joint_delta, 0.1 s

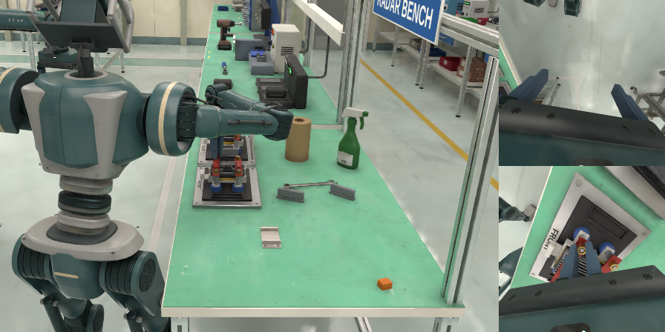R joints 74 43 -78 98 -101 93 -8, 476 -200 947, 0 0 -100, 87 -49 0, 13. L joints -15 127 37 123 -51 84 -132, 327 257 1163, 0 0 -100, 0 100 0, 110. Torso joints 428. Base. Camera -1142 -662 1619, 90 19 -39, 22 -97 3

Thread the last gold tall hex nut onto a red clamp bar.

R485495517495485507790487 L498502500498500499499500 B500500500
